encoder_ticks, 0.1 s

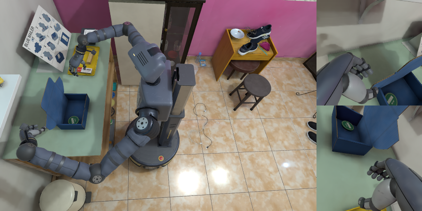R joints 73 65 -72 99 100 -58 -28, 541 -265 111, 2 3 -100, 56 83 3, 57, tips 15 12 124, 21 85 125, 4 84 126, -12 85 121, -28 88 109. L joints 61 40 -28 79 85 -82 35, 626 208 237, -21 -69 -69, -98 14 17, 31, tips 15 -24 124, 21 -70 125, 4 -70 125, -12 -71 122, -27 -72 109. Torso joints 607. Base. Camera 88 562 1184, -8 -47 -88, -100 1 8
2877,2789,1227,3177,3189,1388,1735,57,15,12,124,21,85,125,4,84,126,-12,85,121,-28,88,109,2745,2500,1727,2951,3011,1110,2451,31,15,-24,124,21,-70,125,4,-70,125,-12,-71,122,-27,-72,109,607,0,0,2048

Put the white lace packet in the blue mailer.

2856,2776,1261,3039,3320,1271,1441,60,15,9,125,21,84,126,4,84,126,-13,86,121,-28,88,109,2746,2500,1727,2951,3011,1110,2451,31,15,-23,124,21,-71,125,4,-70,125,-12,-71,122,-27,-72,109,607,0,0,2048
